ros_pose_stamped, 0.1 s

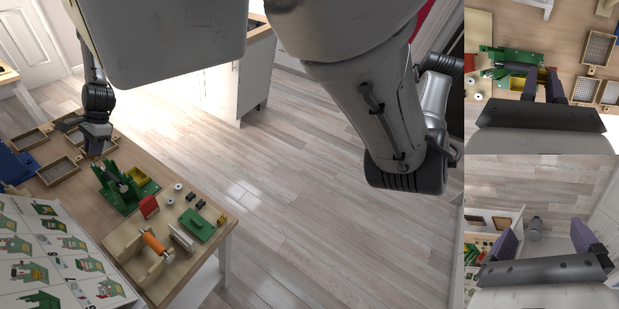R 575 -235 314, 3 7 -100, 52 -85 -4, 94. L -173 287 188, -45 -13 -88, -29 96 0, 19. Base. Camera -111 -393 721, 41 56 -72, 82 -57 3
right_pose: {position: {x: 0.5751, y: -0.2349, z: 0.3142}, orientation: {x: -0.962, y: -0.270, z: -0.022, w: 0.030}}
right_gripper: {position: 0.0940}
left_pose: {position: {x: -0.1732, y: 0.2874, z: 0.1882}, orientation: {x: 0.142, y: -0.960, z: 0.035, w: 0.240}}
left_gripper: {position: 0.0186}
base: {forward: 0.0000, left: 0.0000, turn_left: 0.000}

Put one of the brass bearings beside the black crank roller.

right_pose: {position: {x: 0.5751, y: -0.2348, z: 0.3142}, orientation: {x: -0.962, y: -0.271, z: -0.022, w: 0.030}}
left_pose: {position: {x: -0.1733, y: 0.2864, z: 0.1832}, orientation: {x: 0.142, y: -0.960, z: 0.035, w: 0.240}}
left_gripper: {position: 0.0000}
base: {forward: 0.0000, left: 0.0001, turn_left: 0.000}
